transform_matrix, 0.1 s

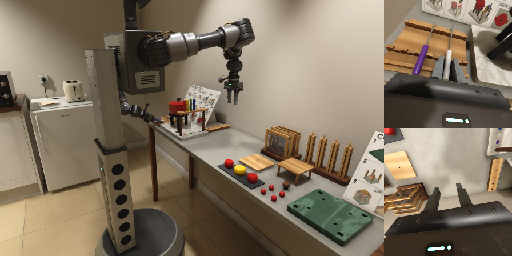R 563 -184 272, 0 -1 -100, -3 100 -1, 40. L 365 423 29, 87 -2 -50, -2 -100 0, 21. Base. Camera -373 -1180 587, 52 79 -33, 84 -55 0
right matrix: -1.000 -0.028 0.003 0.563 -0.028 1.000 -0.007 -0.184 -0.003 -0.007 -1.000 0.272; gripper: 0.040
left matrix: 0.498 -0.025 0.867 0.365 -0.012 -1.000 -0.022 0.423 0.867 0.001 -0.498 0.029; gripper: 0.021
base: 0.000 0.000 0.000

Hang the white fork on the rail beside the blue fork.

right matrix: -1.000 -0.028 0.004 0.563 -0.028 1.000 -0.007 -0.184 -0.003 -0.007 -1.000 0.272
left matrix: 0.498 -0.025 0.867 0.364 -0.012 -1.000 -0.022 0.423 0.867 0.001 -0.499 0.030; gripper: 0.000
